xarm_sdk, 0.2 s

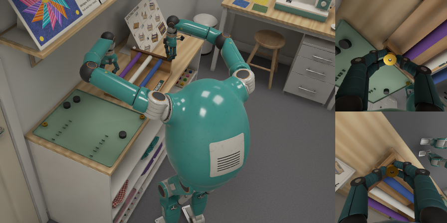R 595 -106 140, 1 0 -100, -100 0 -1, 15, tips 0 -17 145, 12 14 147, -12 17 147. L 548 285 140, 0 1 -100, -9 -100 -1, 16, tips 0 16 145, 12 -17 146, -12 -16 146. Base. Camera -943 758 1403, 62 -36 -70, -43 -90 8
right.set_servo_cartesian([595.3, -105.6, 140.2, -179.2, -0.2, -89.9])
right.set_gripper_position(104)
right.move_thumb(0.0, -16.9, 144.7)
right.move_index(11.5, 14.2, 146.5)
right.move_middle(-11.5, 17.0, 146.5)
left.set_servo_cartesian([548.4, 285.1, 139.6, -179.7, 0.2, -5.3])
left.set_gripper_position(105)
left.move_thumb(0.0, 16.4, 144.8)
left.move_index(11.5, -16.7, 146.4)
left.move_middle(-11.5, -15.8, 146.1)
base.move(0.0, 0.0, 0.0)

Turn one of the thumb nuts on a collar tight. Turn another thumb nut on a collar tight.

right.set_servo_cartesian([595.6, -104.2, 141.3, -179.6, 0.2, -116.4])
right.set_gripper_position(3)
right.move_thumb(0.0, 6.7, 133.8)
right.move_index(11.5, -4.7, 138.5)
right.move_middle(-11.5, -2.8, 137.6)
left.set_servo_cartesian([547.9, 286.0, 140.6, -179.7, 0.2, -32.3])
left.set_gripper_position(6)
left.move_thumb(0.0, -7.4, 132.9)
left.move_index(11.5, 3.0, 138.4)
left.move_middle(-11.5, 2.9, 138.1)
base.move(0.1, 0.0, 0.0)
